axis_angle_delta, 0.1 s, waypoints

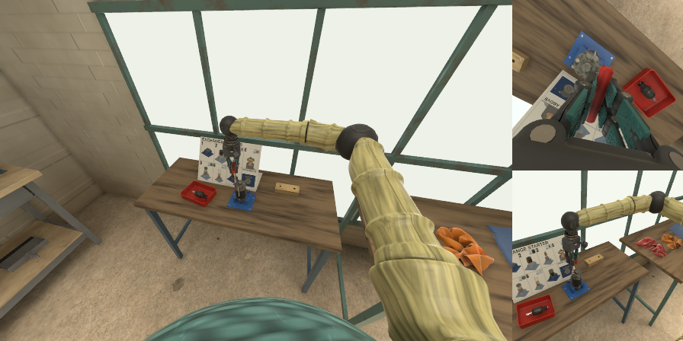R 827 37 266, 0 1 -100, 2 100 1, 14. Camera 135 -9 824, 76 -8 -64, -10 -99 0

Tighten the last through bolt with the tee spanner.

position: 0.0 0.0 0.0; rotation: -0.02 0.02 -1.00 25.0; gripper: 0.0
